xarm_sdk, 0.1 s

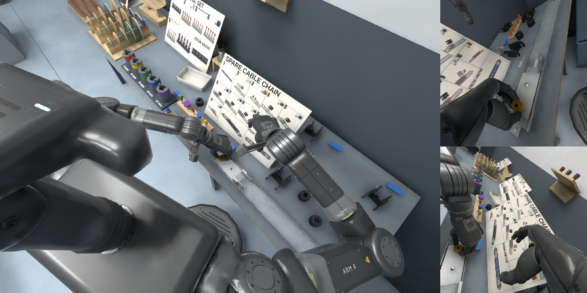R 410 -80 208, 14 11 -98, 76 63 17, 76, tips 15 1 124, 24 92 126, 7 92 125, -10 41 66, -22 39 60. L 356 32 29, 0 0 -100, -44 90 0, 14, tips 15 -30 124, 24 -64 126, 6 -55 124, -10 -43 56, -22 -42 51. Base. Camera 48 -163 817, 39 25 -88, 49 -87 -3
right.set_servo_cartesian([410.1, -79.6, 207.9, 170.1, 0.3, 129.8])
right.set_gripper_position(675)
right.move_thumb(14.8, 0.8, 124.2)
right.move_index(24.1, 92.2, 125.7)
right.move_middle(6.8, 91.9, 125.0)
right.move_ring(-9.8, 40.6, 65.7)
right.move_little(-21.5, 39.5, 59.6)
left.set_servo_cartesian([356.4, 31.9, 29.0, -179.8, 0.0, -153.8])
left.set_gripper_position(127)
left.move_thumb(15.1, -30.4, 123.6)
left.move_index(24.1, -64.4, 125.8)
left.move_middle(5.9, -55.2, 124.0)
left.move_ring(-10.1, -43.4, 55.5)
left.move_little(-22.0, -41.8, 50.5)
base.move(0.0, 0.0, 0.0)

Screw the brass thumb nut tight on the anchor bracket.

right.set_servo_cartesian([410.0, -79.1, 208.1, 170.1, 0.4, 129.8])
right.set_gripper_position(678)
right.move_thumb(14.6, 0.9, 124.2)
right.move_index(24.1, 92.3, 125.7)
right.move_middle(6.8, 92.0, 125.0)
right.move_little(-21.3, 39.5, 59.7)
left.set_servo_cartesian([355.7, 32.3, 29.0, -179.8, 0.0, -153.8])
left.set_gripper_position(125)
left.move_thumb(15.1, -29.4, 123.6)
left.move_index(24.1, -65.1, 126.3)
left.move_middle(5.7, -55.7, 124.0)
left.move_ring(-10.2, -43.7, 55.4)
left.move_little(-21.2, -40.9, 51.2)
base.move(0.1, 0.1, 0.0)
